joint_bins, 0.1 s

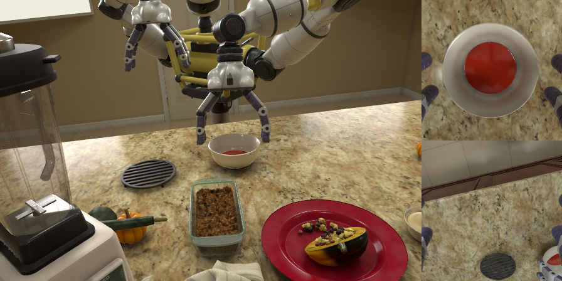R joints 131 -5 -90 67 -51 101 130, 549 158 282, 0 0 -100, -59 81 0, 202, tips 29 -117 235, 29 116 235, -29 116 235, -29 -116 235. L joints -14 131 18 109 -66 71 -23, 642 598 99, 22 16 -96, 59 -81 0, 183, tips 29 104 234, 29 -104 234, -29 -104 234, -29 104 235. Torso joints 477. Camera 1438 1231 557, -67 -62 -42, -65 76 -7

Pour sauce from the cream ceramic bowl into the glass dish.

128 128 128 128 128 128 128 255 128 128 128 128 128 128 128 128 128 128 128 128 126 127 127 129 126 125 129 216 128 128 128 128 128 128 128 128 128 128 128 128 128
